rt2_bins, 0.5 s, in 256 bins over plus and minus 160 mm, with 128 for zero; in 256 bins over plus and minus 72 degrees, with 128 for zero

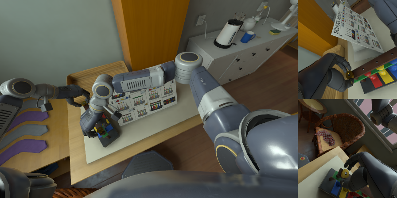R 295 179 191, 0 0 -100, -50 86 0, 34, tips 15 22 125, 24 71 126, 7 71 125, -10 40 66, -22 39 60. L 460 270 191, 0 0 -100, -54 84 0, 24, tips 16 -27 124, 24 -65 125, 5 -66 125, -10 -43 56, -22 -42 51. Base. Head -11 57. Camera 102 -12 690, 53 -11 -84, -20 -98 0

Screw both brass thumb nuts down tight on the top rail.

0 128 128 128 128 128 128 163 128 128 128 128 128 128 128 128 128 128 128 128 128 128 128 128 128 128 129 128 182 164 128 132 128 128 125 129 129 125 128 128 130 134 128 129 132 128 128 128 128 128
